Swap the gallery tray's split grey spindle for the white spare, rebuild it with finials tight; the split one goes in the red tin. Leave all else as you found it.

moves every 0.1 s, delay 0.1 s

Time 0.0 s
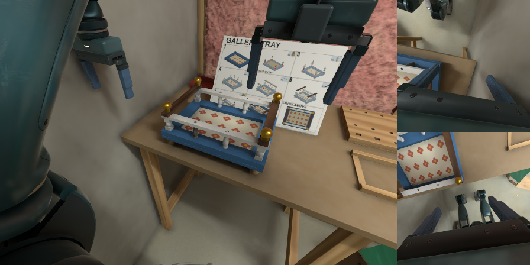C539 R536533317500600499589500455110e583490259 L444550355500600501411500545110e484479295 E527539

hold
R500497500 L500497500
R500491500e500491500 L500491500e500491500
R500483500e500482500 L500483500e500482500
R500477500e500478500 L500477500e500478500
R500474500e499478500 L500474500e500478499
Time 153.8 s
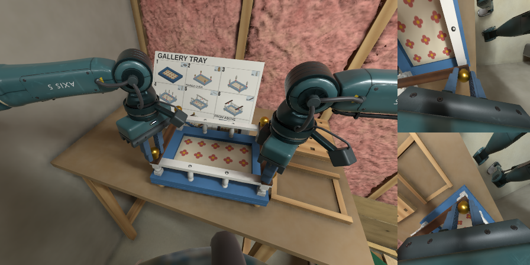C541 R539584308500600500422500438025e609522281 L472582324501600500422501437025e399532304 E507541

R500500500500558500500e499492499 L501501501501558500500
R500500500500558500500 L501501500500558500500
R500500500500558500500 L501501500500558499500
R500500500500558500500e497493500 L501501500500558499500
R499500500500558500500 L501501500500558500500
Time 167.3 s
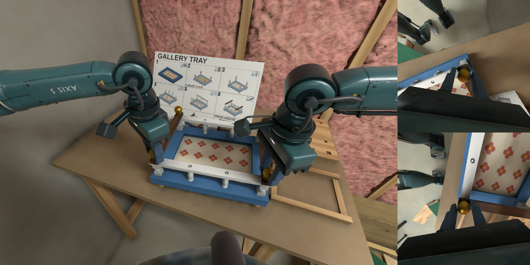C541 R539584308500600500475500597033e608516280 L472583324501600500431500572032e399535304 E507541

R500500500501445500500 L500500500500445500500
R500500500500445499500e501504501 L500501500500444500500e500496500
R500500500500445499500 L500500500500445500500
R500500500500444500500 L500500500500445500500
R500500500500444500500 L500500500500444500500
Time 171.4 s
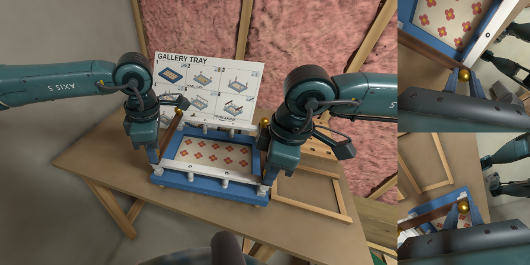C541 R539585308500600500452500412025e610524281 L472584324501600500500500400025e399531304 E507541

R500500500500557500500 L501500500500557499500
R500500500501558500500 L501500500500558500500e499501500
R500500500500558500500 L501500500500558500500
R500500500500557500500 L501500500500558500500
R500500500500558501500e499491498 L501500500500558499500
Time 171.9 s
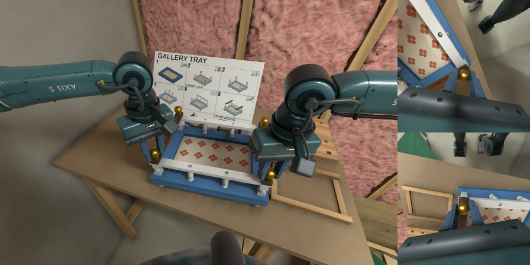C541 R539585308500600500400500503025e609521281 L472583324500600501411501454025e399533304 E507541

R500500500500555501500 L501500500500554499500
R500500500500534500500 L500500500500534500500
R500500500500512500500 L501500500500513500500
hold
hold
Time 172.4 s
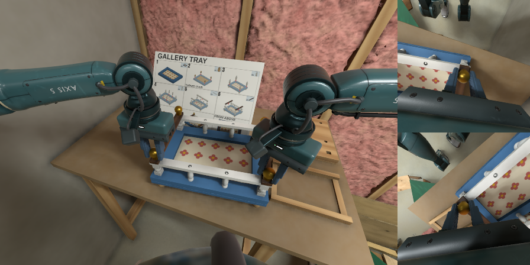C541 R539585308500600500427500569025e609518280 L472583324501600501403501526025e399534304 E507541

R490500502500501500500 L491500503
R480500503500502500500 L482500506500501500500
R474500505500502500500 L475500507500501500500
R472500505 L473500507500501500500e482498485
R472500505500502500500 L473500508500501500500
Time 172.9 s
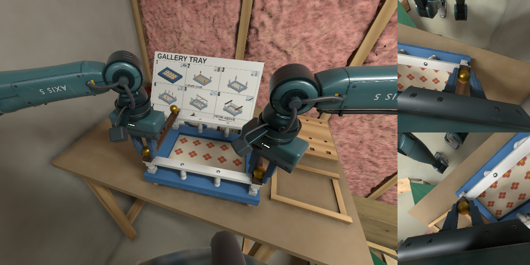C541 R533585309501600500429500570025e603517285 L466583326501600501404501528025e394535300 E507541

R472500505 L474500508500501500500
R473500505500501501500 L474500507500501500500
R473500505500501501500 L474500507500501500500
R472500505500502500500 L474501508500501500500
R472500505 L474501508500501500500
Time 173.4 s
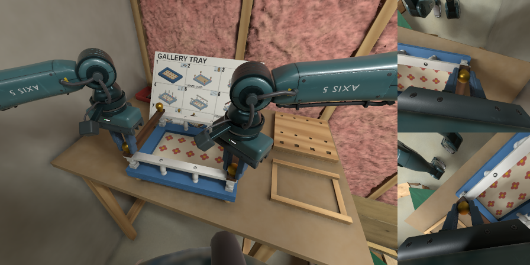C541 R518585311500600500431501572025e590517293 L451583331501600501405501531025e386535292 E507541

R473500505500501501500 L475501507500501500500
R473500505500501501500 L475501508500501500500
R472500505500502500500 L474501508500501500500
R472500505 L474501508500501500500
R473500506500501501500 L475501508500501500500
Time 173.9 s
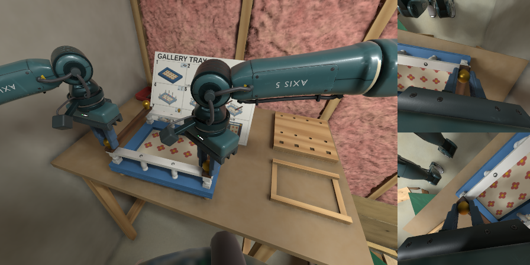C541 R502585314501600500434501575025e573517299 L436583336501600501406501534025e379536284 E507541

R473500505500502501500 L475501508500501500500
R473500505 L475501508500501500500
R473500505501501500500 L475501507500501500500
R477500505501501500500 L478501506
R481500504500501501500 L483501505500500500500
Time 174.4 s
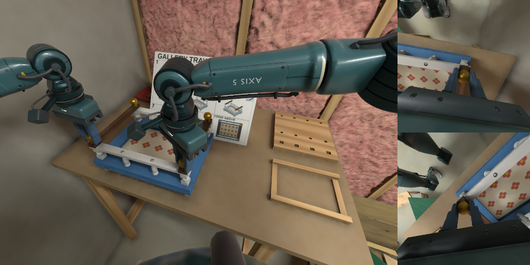C541 R487585316501600500436501577025e559518301 L423583340501600501407501537025e376537280 E507541

R489500503 L490501503
R494500502 L495501502
hold
hold
hold
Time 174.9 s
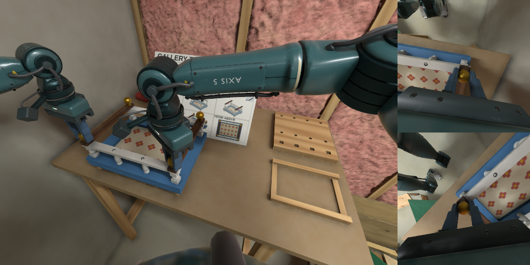C541 R483585317501600500436501577025e556519301 L419583342501600501407501538025e376537279 E507541

R499500500500500500500
hold
hold
hold
R500500500500500500510 L500501500500500500510
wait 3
R500495501 L500496500
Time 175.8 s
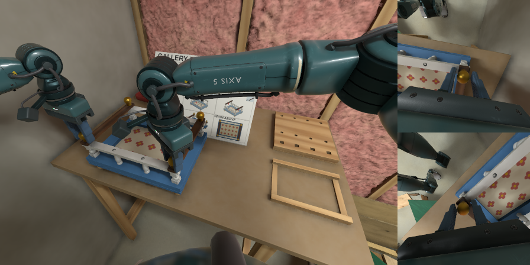C541 R483585317501600500437501577035e556519301 L419584341501600501407501538035e376537279 E507541

R500482501 L500485500
R501469498501499500515 L499476500500498500515
R506462494501497500500 L498472499500494500500
R512461487500495500500 L494472496500489500500
R520465478500494500500 L486471491500482500500
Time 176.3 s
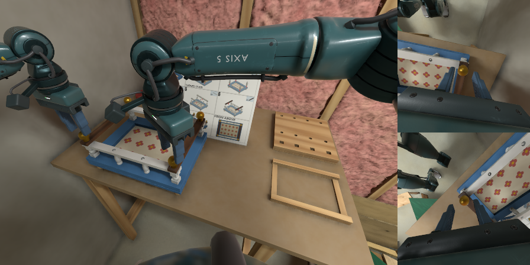C541 R484573316501600501435500576049e558513299 L418575341501600501406501534045e376535279 E507541

R526471471500493500500 L479471487499477500500
R529479468499493500500 L477473485499476500500
R527489471499493500500 L478481486500477500500
R519503479500493500500 L483492490500479501500
R510511488499495499500 L489500493499483501500
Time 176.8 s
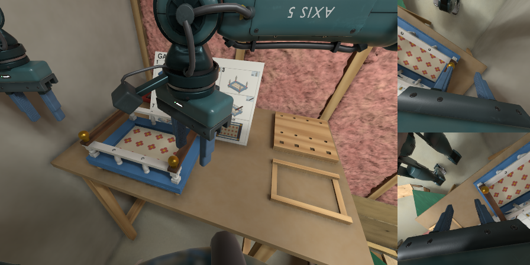C541 R499559301500600501425499566050e575505294 L407560334501600501401502490050e372533271 E507541

R504508495499498499500
L499501500500498500500
hold
hold
hold
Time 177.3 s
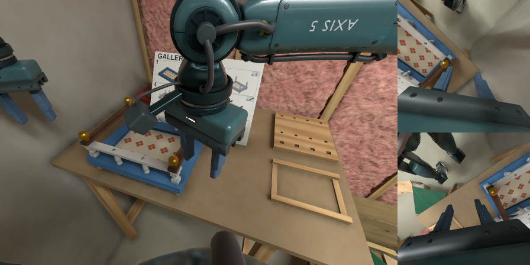C541 R500562298500600500423500564050e576506294 L405560333501600501402501478050e372533270 E507541

hold
hold
hold
hold
hold
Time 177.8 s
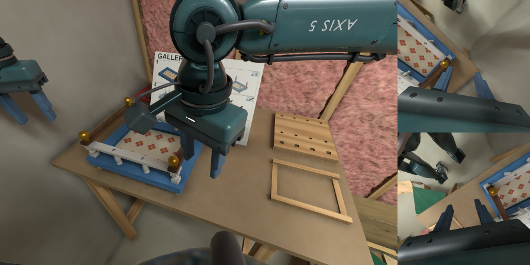C541 R500562298501600500423500564050e576506294 L405560333501600501402501478050e372533270 E507541

done
